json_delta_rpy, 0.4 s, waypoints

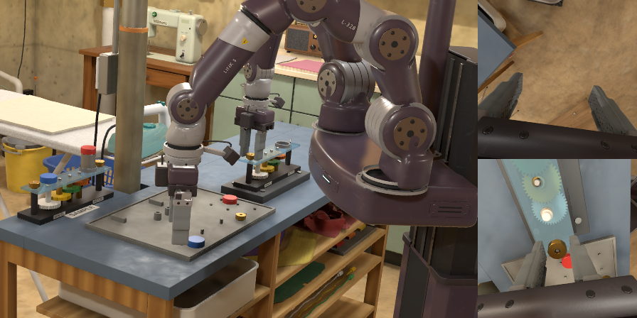R 209 -488 120, 0 0 -100, -73 68 0, 35. L 445 193 180, 0 0 -100, 0 100 0, 94. Base. Camera 551 1513 712, -15 -95 -29, -99 13 8

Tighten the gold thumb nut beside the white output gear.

{"right": {"position": {"x": -0.3, "y": 0.2, "z": 0.7}, "rotation": {"roll": 0.0, "pitch": -0.4, "yaw": 42.4}}, "left": {"position": {"x": -0.1, "y": 0.1, "z": 0.0}, "rotation": {"roll": 0.0, "pitch": -0.1, "yaw": 0.0}}, "base": {"forward": -0.1, "left": 0.2, "turn_left": 0.0}}
